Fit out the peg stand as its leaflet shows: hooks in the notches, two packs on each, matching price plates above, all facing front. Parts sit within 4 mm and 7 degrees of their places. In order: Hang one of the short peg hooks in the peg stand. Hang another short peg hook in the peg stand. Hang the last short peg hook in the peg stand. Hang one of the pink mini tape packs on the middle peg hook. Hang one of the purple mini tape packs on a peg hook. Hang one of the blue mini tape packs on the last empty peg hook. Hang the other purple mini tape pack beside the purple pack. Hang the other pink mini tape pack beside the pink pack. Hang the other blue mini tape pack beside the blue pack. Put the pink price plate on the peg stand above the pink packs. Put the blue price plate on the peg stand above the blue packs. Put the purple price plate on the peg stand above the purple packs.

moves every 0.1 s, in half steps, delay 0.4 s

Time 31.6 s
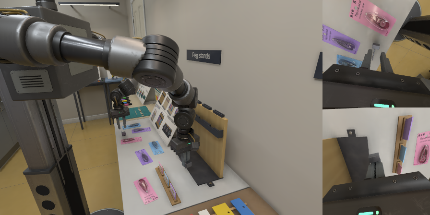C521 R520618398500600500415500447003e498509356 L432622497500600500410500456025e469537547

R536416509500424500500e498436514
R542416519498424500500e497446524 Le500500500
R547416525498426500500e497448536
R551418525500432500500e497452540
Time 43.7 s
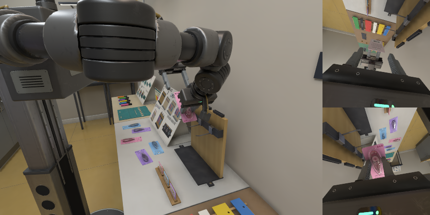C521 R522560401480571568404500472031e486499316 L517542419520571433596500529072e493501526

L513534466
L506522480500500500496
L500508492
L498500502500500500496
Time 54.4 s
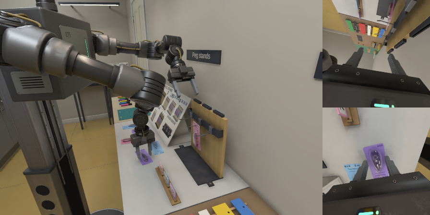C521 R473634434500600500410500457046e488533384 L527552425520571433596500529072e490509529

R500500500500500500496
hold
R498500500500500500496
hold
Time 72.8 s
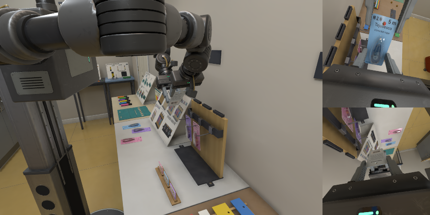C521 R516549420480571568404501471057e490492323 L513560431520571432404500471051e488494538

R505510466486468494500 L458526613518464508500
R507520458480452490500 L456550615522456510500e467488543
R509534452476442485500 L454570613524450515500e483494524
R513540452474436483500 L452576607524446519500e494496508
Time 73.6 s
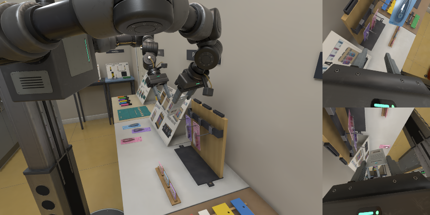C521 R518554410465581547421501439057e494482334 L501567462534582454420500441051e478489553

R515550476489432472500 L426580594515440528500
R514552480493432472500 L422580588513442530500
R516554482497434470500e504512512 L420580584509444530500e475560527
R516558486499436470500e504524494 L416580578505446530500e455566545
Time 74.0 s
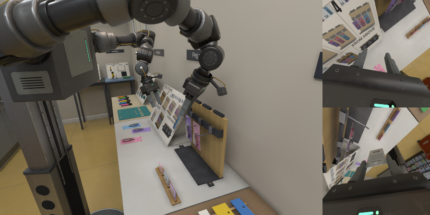C521 R520563403464591518457501410057e497474353 L490583483532593480450499413051e479490552

R518556490503444474500e506532488 L416584570501450528500e435576559
R518554496502456480500e506536490 L421586562499454526500e427572556
R516546498502474488500e506540494 L435580549500464520500
R510538500e504530498 L459566531500478512500
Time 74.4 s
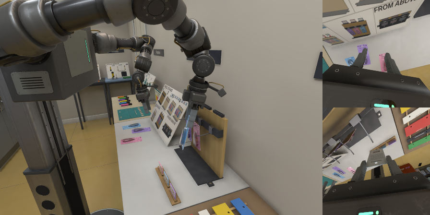C521 R524574399479598500503501400057e497473361 L474599500517599497487499401051e477499554

R508530500502498498500 L482544514
R506526500 L494520504
R502518500
R500510500 L500498498500500500500
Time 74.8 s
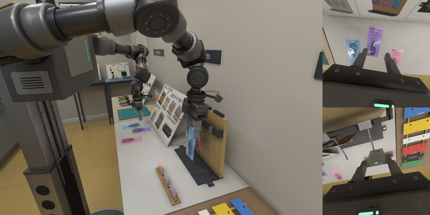C521 R527584398491600497529500404057e499481360 L460615512501600500516500401051e464513565

hold
hold
L500500500
hold
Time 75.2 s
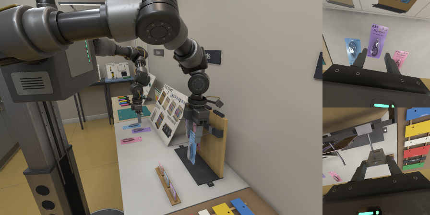C521 R528588398491600498529500404057e499485360 L459619513500600500518500402051e462516566

hold
R504500502 L488524498
R510500506 L478550498
R512502506 L474570497
R514502506e502510508 L482570500500500500496
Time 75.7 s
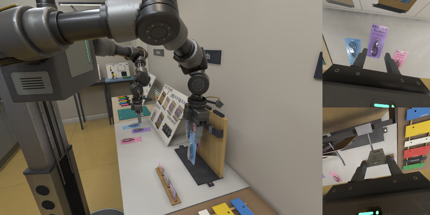C521 R528589398492600498529500404057e499485361 L459619513500600500518500402051e462516566

R516504504500498496500e502510502 L490556500
R518504504502498492500 L498536498
R522506506502500490500 L500518498500500498496
R528504509502502488500 L500506498
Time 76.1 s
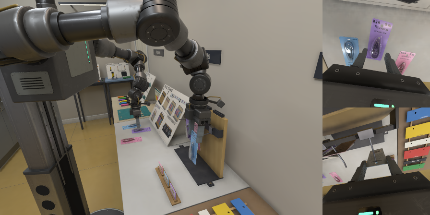C521 R530589399491600498529500404057e499485362 L455629512500600500518500402051e460523565

R532502511504500488500 L500500500500500500496
R534500513504500488500 L500500500
R534502511504500488500 L500500500500500500496
R528502509502500490505
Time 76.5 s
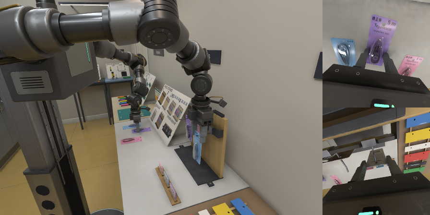C521 R534590400496600499530500404057e499487363 L455636512500600500518500402043e459528563

R516502504502500494500 L500500500500500500496
hold
L500500502500500500496
R500500500500500500505
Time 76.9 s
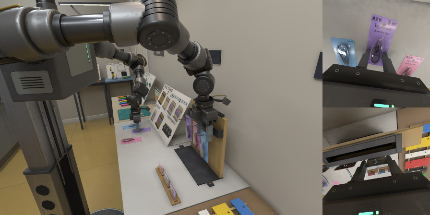C521 R540590402504600501529500404057e499488364 L455636512500600500518500402035e459528563

L500500500500500500496
hold
L500500498500500500505
hold
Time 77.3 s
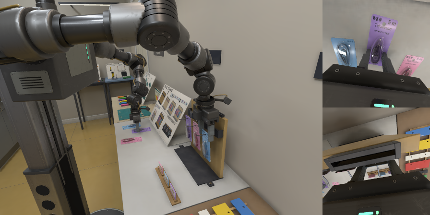C521 R542590403506600502529500404058e499489364 L455636512500600500518500402032e459528563

L500500500
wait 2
R500502500500500500510 L506472494500502498500
L516444484500506496500
L537416463500520490500
R500496498 L553406443502532484500e571456456
R496474494 L568404427502542478500e587452438
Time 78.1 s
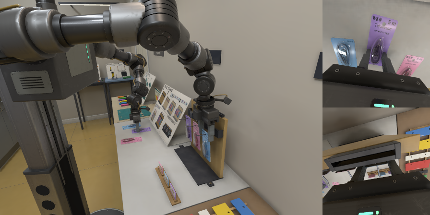C521 R542590403506600502529500404058e499489364 L455636512500600500518500402032e459528563

R488448490500502502504 L576410418501548474500e586450428
R478426482498518510500 L578416410497552472500
R471416475496538520500 L578418406495554470500
R467420473495554530500 L576422404491556472500
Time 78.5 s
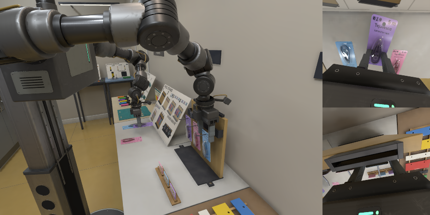C521 R541590403506600502529500404068e499489364 L461622506507600500506499400032e466521560

R467428475499564536500 L576420400489558472500
R470438477503566536500 L574422400485558474500
R472438483505568536500e496482486 L572420398481558474500e492478516
R470438489509568536500e495478476 L570414397479556476500
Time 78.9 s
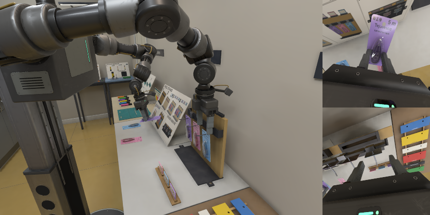C521 R538578399500600500518500402072e498480360 L476605489524597493472500404032e480512548

R470438501513566534500e491476458 L564412399476554477500
R470438509519566532500e487482432 L562408401474554481500
R472442521523566531500e484498412 L560410403474550485500
R471444531525566529500 L562412403476546487500
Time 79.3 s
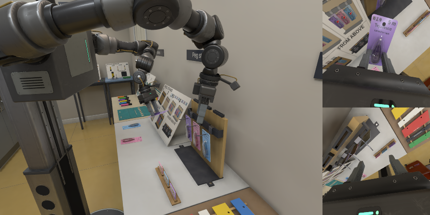C521 R532564395478597507474501404072e498476357 L491589468534590472436500423032e482506546

R473446541527566525500 L558424405478540490500
R473452549530564521500 L548448421484528494500
R475458555530558517500 L533474441490516498500
R475476555522542510500 L517492466
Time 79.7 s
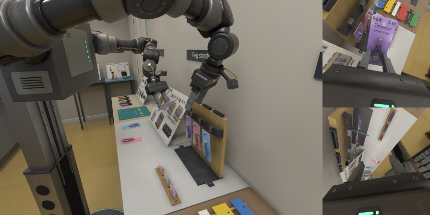C521 R526552397466589531433501425072e495472345 L503571449530579447413500451032e482502547

R481494548514526504500 L506498490498502498500
R489502534
R496502516504504500500
hold
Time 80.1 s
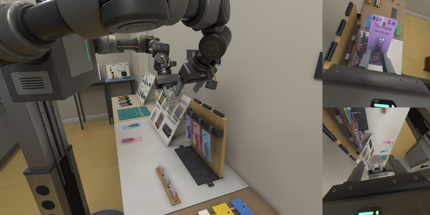C521 R521542406474575560408500460072e490484324 L512560432520571433404500471032e487500540

hold
hold
hold
R500500502
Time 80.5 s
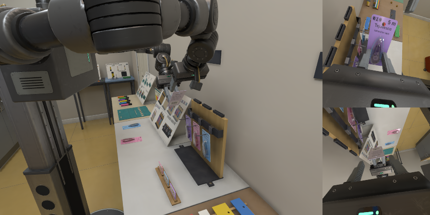C521 R518541413480571567404500471072e488490320 L513560431520570432404500471032e487500538

hold
hold
hold
R496516514500500500495
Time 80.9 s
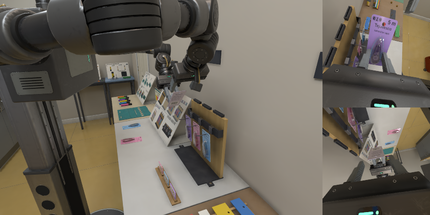C521 R518542413480571568404500472072e488490319 L513560431520571432404500471032e487500538

R491530530
R489538538
R491532534500498500496
R494520520
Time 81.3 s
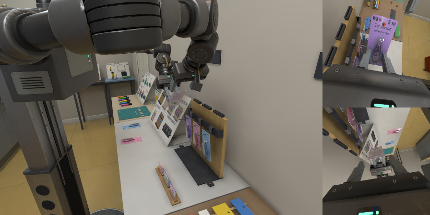C521 R519542413480571568404500471072e488490320 L513560431520570432404500471032e487500538

R496508508500500500496
L498500498
R498500498500500500496
R500498500
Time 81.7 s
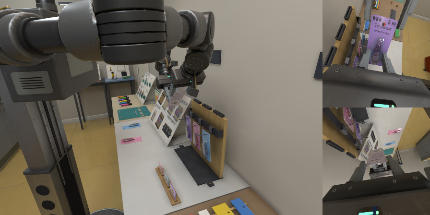C521 R517548419480571568404500471063e490495324 L513560431520571432404500471032e487500538

R500498502500500500496
hold
R500498500500500500496 L500500500500500500519
R500500498500500500505
